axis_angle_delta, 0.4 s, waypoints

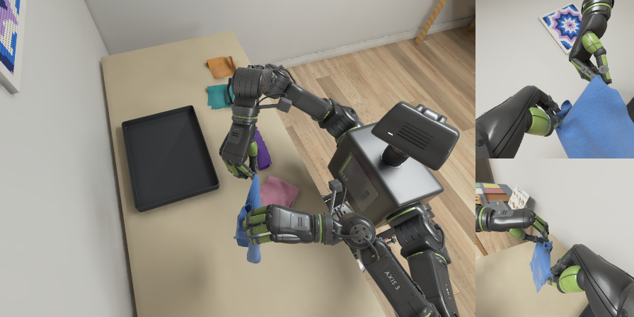R 469 -36 1200, -22 31 -92, 82 57 -1, 0, tips 13 39 125, 21 50 125, 4 46 125, -12 47 122, -28 49 109. L 511 80 1189, 64 -30 -70, -64 29 -71, 0, tips 17 -43 123, 22 -58 126, 4 -56 125, -13 -51 122, -28 -53 109. Base. Camera 618 275 1835, -18 -49 -85, -94 33 0

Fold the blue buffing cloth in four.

right position: 0.0 0.0 0.0; rotation: 0.50 -0.84 0.23 0.1; thumb: 0.3 2.2 -0.8; index: -0.1 -1.1 -0.5; middle: 0.0 -0.4 -0.2; ring: 0.0 0.1 0.0; little: 0.0 0.1 0.0
left position: 0.0 0.1 -0.2; gripper: 1.6; thumb: -0.3 1.3 0.1; index: -0.1 -0.5 -0.1; middle: 0.0 -0.5 0.0; ring: 0.0 -1.2 0.0; little: 0.0 -1.0 0.1
base: 0.0 0.0 0.0
